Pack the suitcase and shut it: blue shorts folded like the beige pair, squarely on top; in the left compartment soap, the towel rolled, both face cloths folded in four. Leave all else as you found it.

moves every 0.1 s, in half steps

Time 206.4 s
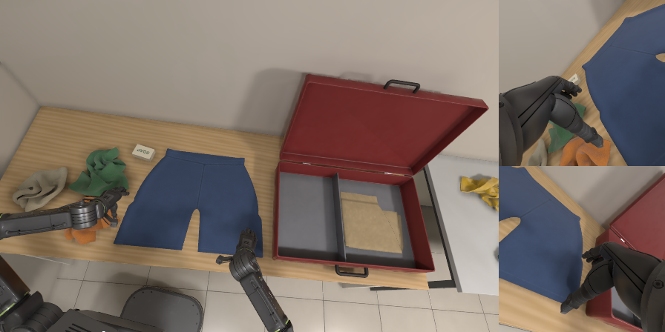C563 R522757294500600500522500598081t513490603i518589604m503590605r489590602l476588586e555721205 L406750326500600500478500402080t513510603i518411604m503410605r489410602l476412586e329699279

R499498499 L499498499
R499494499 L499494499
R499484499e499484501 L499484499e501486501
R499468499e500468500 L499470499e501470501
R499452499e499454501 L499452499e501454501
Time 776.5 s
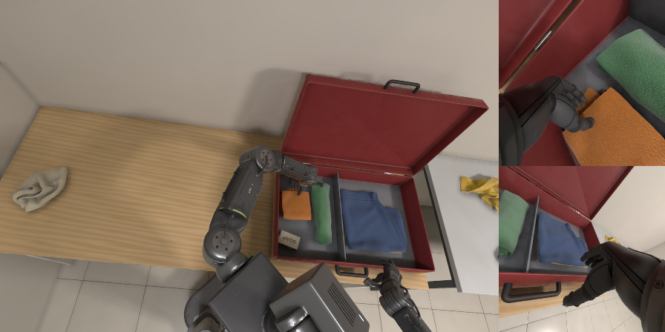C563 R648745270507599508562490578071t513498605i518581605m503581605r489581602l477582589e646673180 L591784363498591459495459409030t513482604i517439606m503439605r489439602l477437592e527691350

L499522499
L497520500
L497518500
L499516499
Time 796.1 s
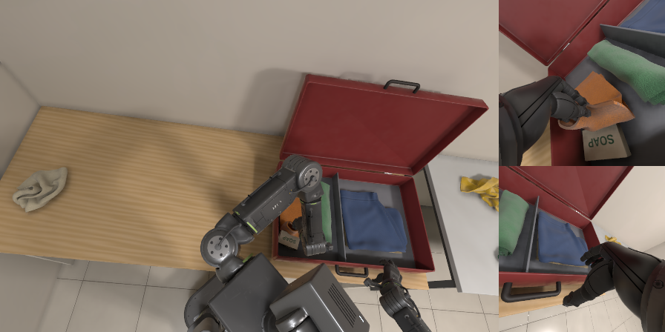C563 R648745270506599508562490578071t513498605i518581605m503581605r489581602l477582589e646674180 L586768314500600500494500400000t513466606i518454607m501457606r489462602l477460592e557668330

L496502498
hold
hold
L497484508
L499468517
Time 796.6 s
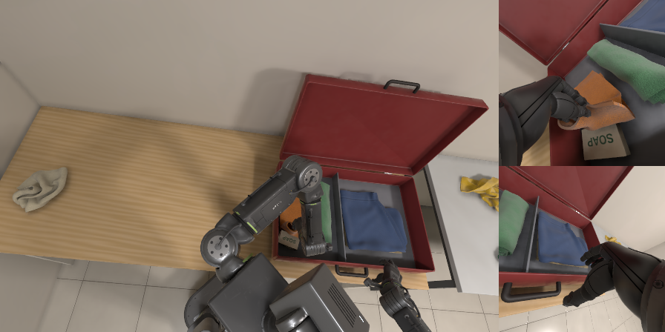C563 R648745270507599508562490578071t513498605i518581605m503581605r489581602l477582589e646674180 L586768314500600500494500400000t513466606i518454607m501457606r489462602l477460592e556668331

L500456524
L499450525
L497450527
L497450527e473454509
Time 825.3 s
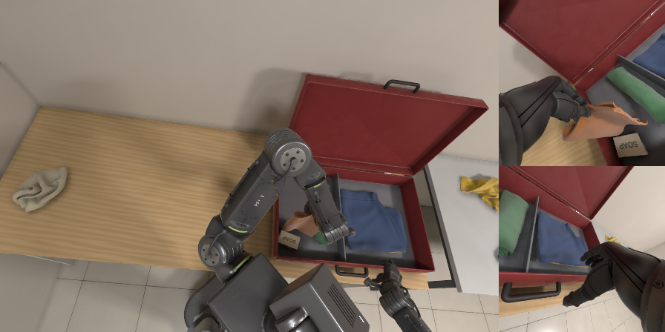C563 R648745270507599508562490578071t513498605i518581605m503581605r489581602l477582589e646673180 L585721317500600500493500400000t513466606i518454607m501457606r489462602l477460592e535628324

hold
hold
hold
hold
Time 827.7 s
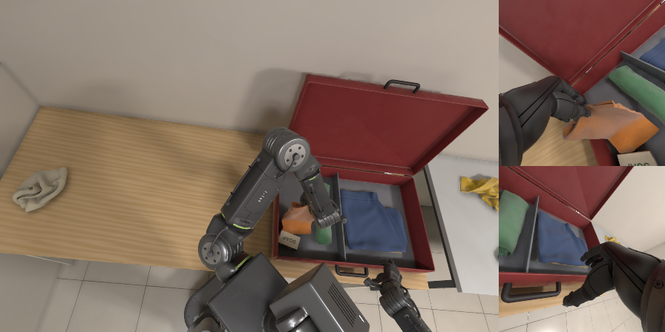C563 R648745270507599508562489578071t513498605i518581605m503581605r489581602l477582589e646673180 L586734330500600500493500400000t513466606i518454607m501457606r489462602l477460592e537636330

L499530528e500532524
L499530528e493542534
L499532531e491542535
L499532534499500499500
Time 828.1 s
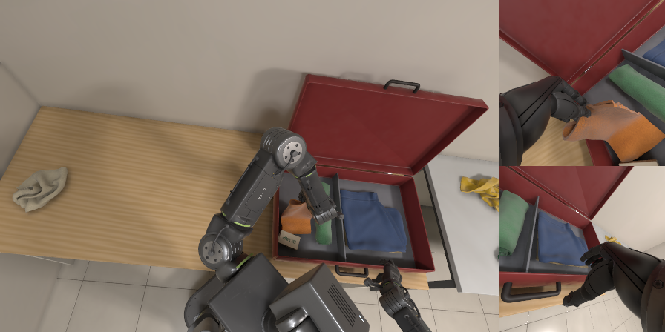C563 R648745270507599508562490578071t513498605i518581605m503581605r489581602l477582589e646673180 L586739335500600500493500400000t513466606i518454607m501457606r489462602l477460592e536641335

L499532534e490540531
L499534534497500500500e486548535
L499534534e487548533
L498534537497500500500e484550533
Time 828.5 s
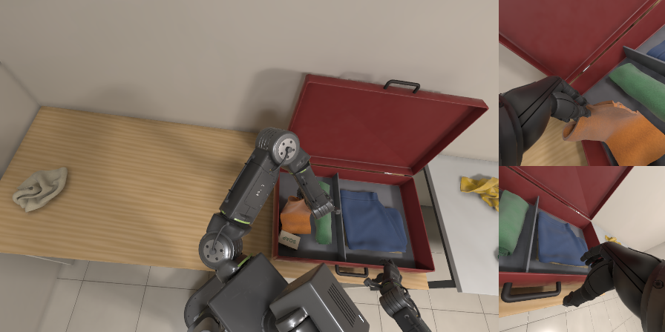C563 R648745270507599508562490578071t513498605i518581605m503581605r489581602l477582589e646673180 L586745341500600498493498400000t513466606i518454607m501457606r489462602l477460592e535648340

L498536537e483552532
L500536535e485550528
L500536535499500499500e483550526
L499534534497500500500e482550525
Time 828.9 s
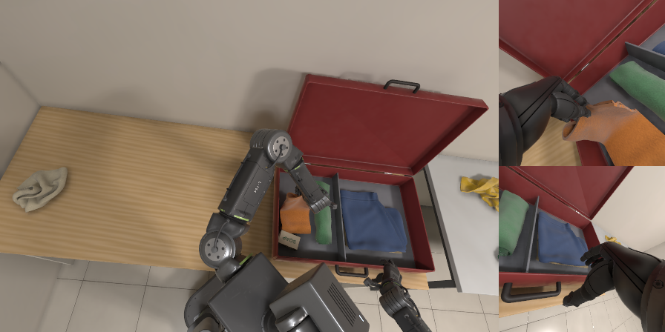C563 R648745270507599508562490578071t513498605i518581605m503581605r489581602l477582589e646673180 L587751346500600497493497400000t513466606i518454607m501457606r489462602l477460592e532656345

L500534535e485548522
L500534535497500500500e484550521
L500534535e482550519
L499534534499498499500e487546515
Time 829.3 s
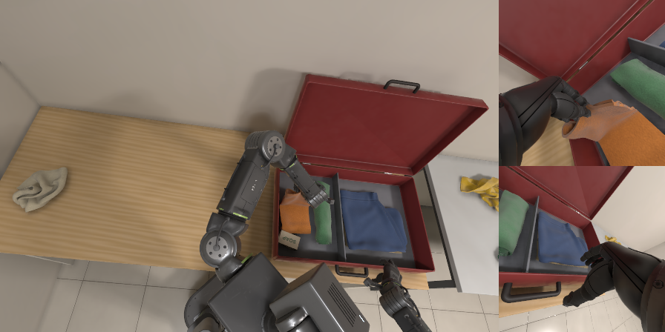C563 R648745270507599508562490578071t513498605i518581605m503581605r489581602l477582589e646673180 L587756352499600495493495400000t513466606i518454607m501457606r489462602l477460592e529664348

L500532533499500499500e485544514
L499530531e482544513
L500528533499500499500e485540511
L500526533e493534507
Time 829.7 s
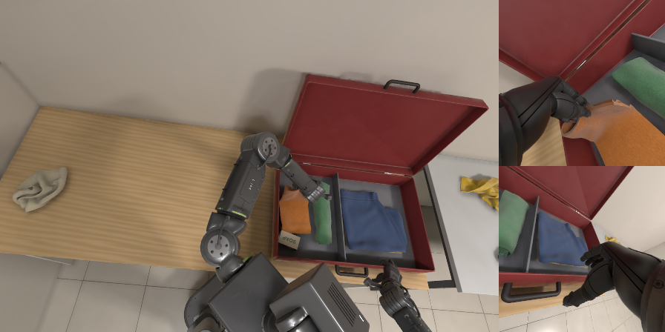C563 R648745270507599508562490578071t513498605i518581605m503581605r489581602l477582589e646673180 L588762357499600494494494400000t513466606i518454607m501457606r489462602l477460592e527671350

L500526533499500499500e490534507
L499526531e490540507
L499526531497500500500e491538505
L499526531e491540505
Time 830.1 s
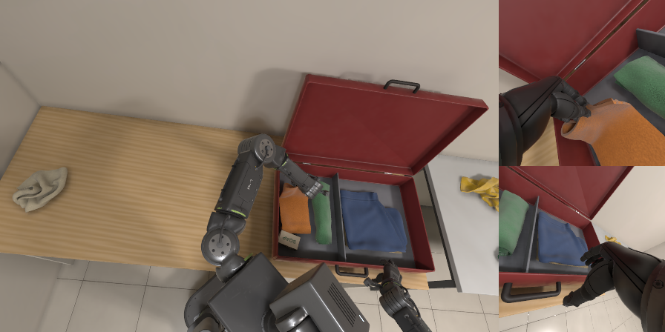C563 R648745270507599508562490578071t513498605i518581605m503581605r489581602l477582589e646673180 L588766363499600493494493400000t513466606i518454607m501457606r489462602l477460592e525676351

L502526531e491542502
L500526530499500499500
L499526531
L499524531499500499500
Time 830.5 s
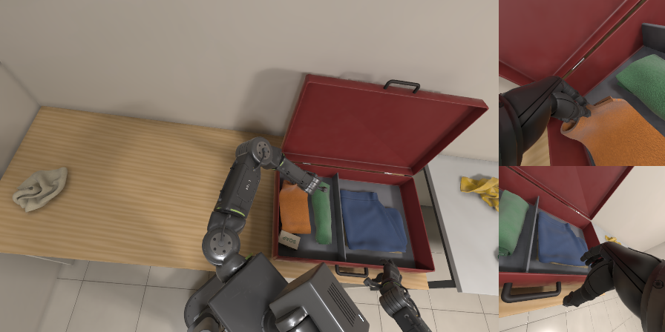C563 R648745270507599508562490578071t513498605i518581605m503581605r489581602l477582589e646673180 L588770368499600492494492401000t513466606i518454607m501457606r489462602l477460592e524682352

L500526533e499532499
L500524530e496536498
L499518523
hold
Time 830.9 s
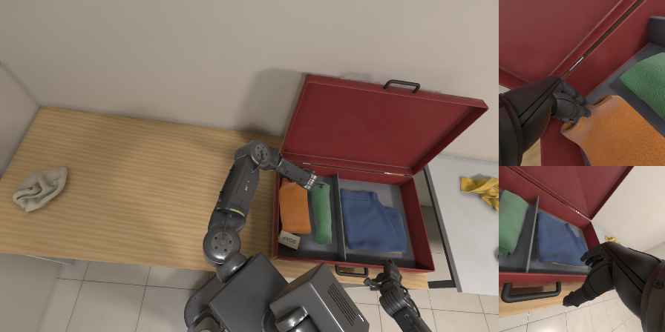C563 R648745270507599508562490578071t513498605i518581605m503581605r489581602l477582589e646673180 L589774372499600492494492401000t513466606i518454607m501457606r489462602l477460592e523687352

hold
hold
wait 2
L498490491
L498480483504500499500
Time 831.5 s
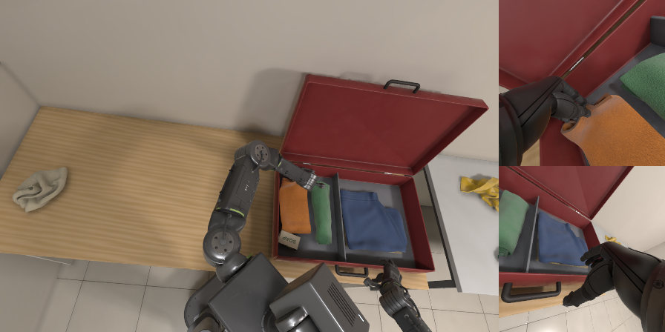C563 R648745270507599508562490578071t513498605i518581605m503581605r489581602l477582589e646673180 L589774373500600492494492401000t513466606i518454607m501457606r489462602l477460592e523687352

L498472477507500499500
L497470476507500499500
L498470477507500499500
L498472477508500500500
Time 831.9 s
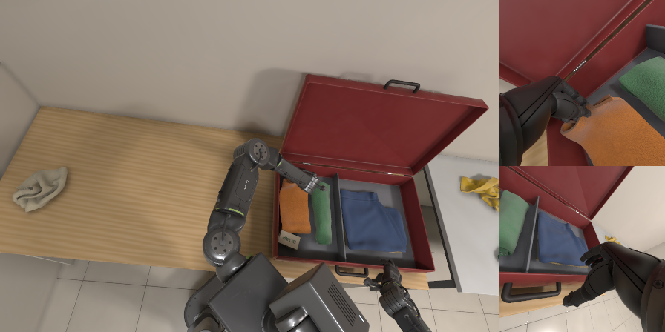C563 R648745270507599508562490578071t513498605i518581605m503581605r489581602l477582589e646673180 L589770369500600496494496400000t513466606i518454607m501457606r489462602l477460592e522685352

L498472477
L498474474508500500500
L497476470
L496480469507500499500
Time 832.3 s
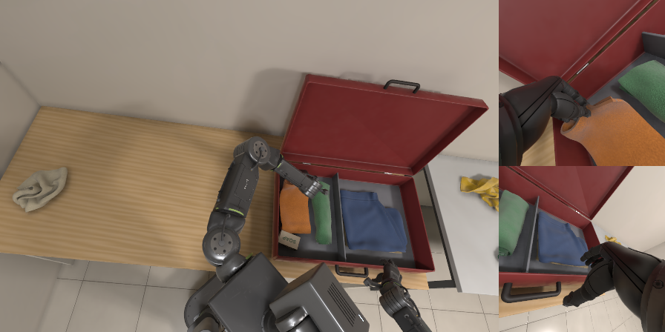C563 R648745270507599508562490578071t513498605i518581605m503581605r489581602l477582589e646673180 L589766365500600500494500400000t513466606i518454607m501457606r489462602l477460592e522683352

L497484467507500499500
L496486466508500500500
L497488465e520486495
L497488465507500499500e524482494
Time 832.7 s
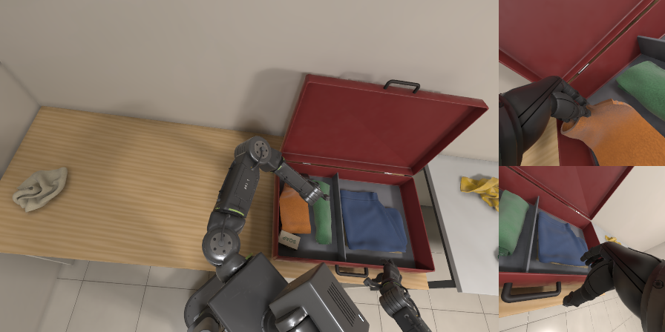C563 R648745270507599508562490578071t513498605i518581605m503581605r489581602l477582589e646673180 L588763360501600504494504400000t513466606i518454607m501457606r489462602l477460592e523682352

L497488465507500499500e523480492
L496488463507500499500e529480490
L496490463507500502500e529482490
L496494463507500502500e534480487
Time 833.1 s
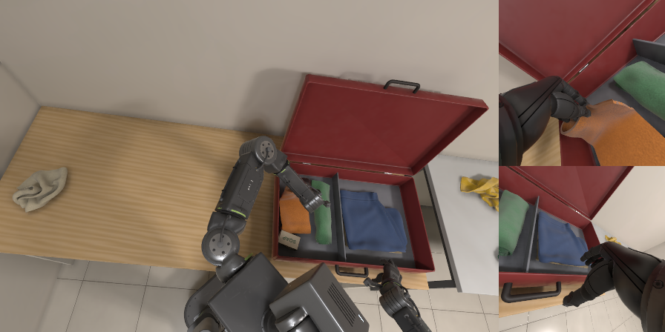C563 R648745270507599508562490578071t513498605i518581605m503581605r489581602l477582589e646673180 L588762355501600508494508401000t513466606i518454607m501457606r489462602l477460592e527678351

L497498465506500500500e536478486
L496502466506500500500e539478483
L497506465506500500500e542478480
L496508466506500500500e545482478
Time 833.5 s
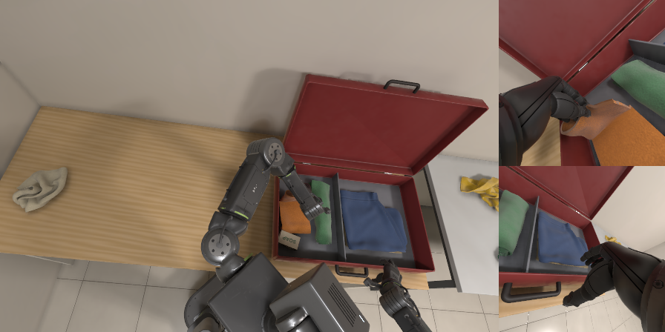C563 R648745270507599508562490578071t513498605i518581605m503581605r489581602l477582589e646673180 L588762349501599512493512401000t513466606i518454607m501457606r489462602l477460592e533675348

L496510466e548484475
L496510466506500500500e543486476
L494512464e548490472
L494512464506498500500e544492473
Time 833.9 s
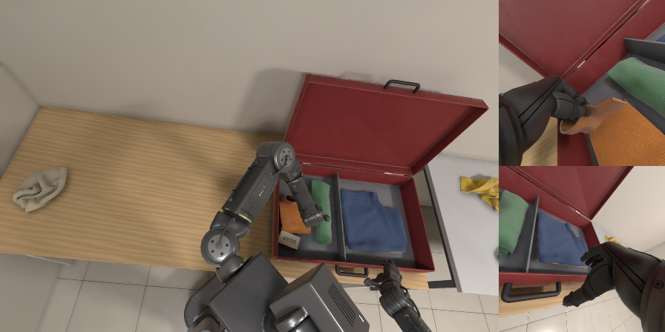C563 R648745270507599508562490578071t513498605i518581605m503581605r489581602l477582589e646673180 L587764344501599515493515401000t513466606i518453607m501457606r489462602l477460592e540672344

L496510466e542492472
L497512467504500499500e545496469
L497514470e538498473
L496516472503500500500e533504477
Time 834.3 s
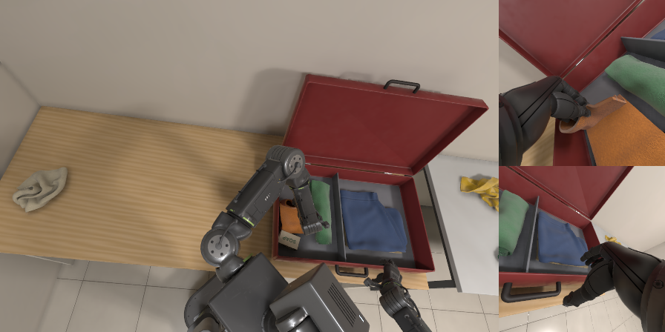C563 R648745270507599508562490578071t513498605i518581605m503581605r489581602l477582589e646673180 L587766339501599517494517402000t513466606i518453607m501457606r489462602l477460592e546671340

L495520474e528512480
L495520474e523516484
L497520476e523514481
L497518476e522514482
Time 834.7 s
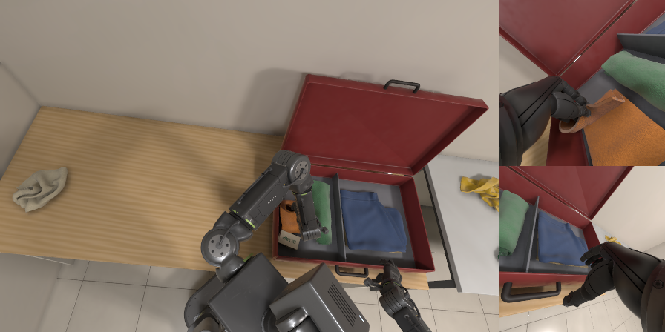C563 R648745270507599508562490578071t513498605i518581605m503581605r489581602l477582589e646673180 L587769334501598518494518402000t513466606i518453607m501457606r489462602l477460592e551673337

L497520476e522516482
L497518479e519516485
L496514484e513508491
hold
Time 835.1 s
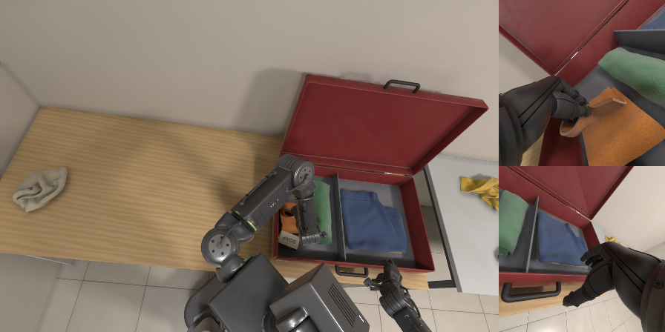C563 R648745270507599508562490578071t513498605i518581605m503581605r489581602l477582589e646673180 L587772331501598518494518402000t513466606i518453607m501457606r489462602l477460592e554675334

hold
hold
hold
L497506494
L498510489
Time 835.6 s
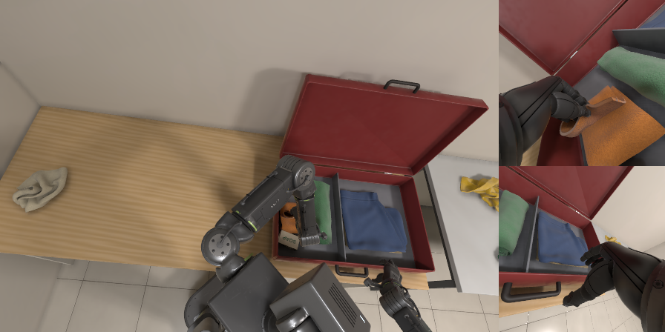C563 R648745270507599508562490578071t513498605i518581605m503581605r489581602l477582589e646673180 L586773330501598517494517402000t513466606i518453607m501457606r489462602l477460592e554675334

L499514484e513512488
L501514483e515510486
L501516483e515510486
L501516483e515510486
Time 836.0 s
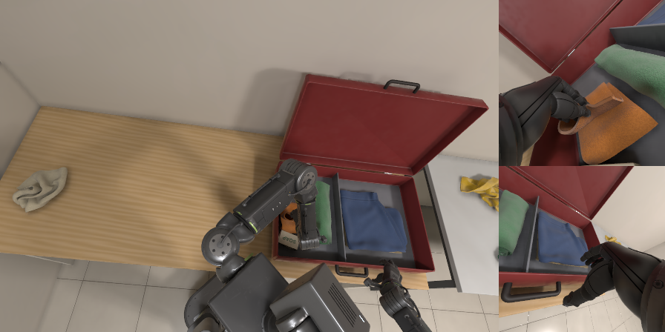C563 R648745270507599508562490578071t513498605i518581605m503581605r489581602l477582589e646673180 L587776327501598517494518402000t513466606i518453607m501457606r489462602l477460592e556677332

L499516482e513516488
L498516483e515516486
L499514484e515514486
L499514484e515510484
